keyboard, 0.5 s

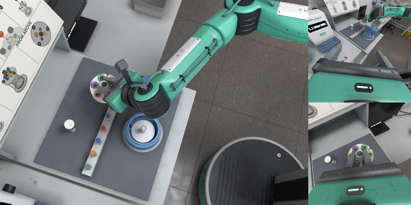R -85 792 352, -63 63 46, 59 0 81, 24. L 30 641 -185, -25 43 87, 96 0 27, 110. Camera 909, 7 93 35, 100 -7 0

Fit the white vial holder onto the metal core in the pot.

R> d31 r4 s28 q20 x6
